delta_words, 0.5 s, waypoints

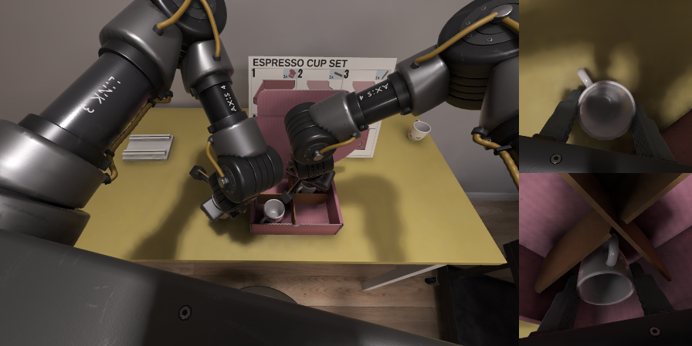R 145 537 344, 19 93 32, -86 0 51, 55. L -102 541 267, -25 93 28, 74 -1 68, 55. Base. Camera 584, 0 82 57, 100 0 0

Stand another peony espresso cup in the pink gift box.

R right 0 open 15 L right 0 close 6 B500500500
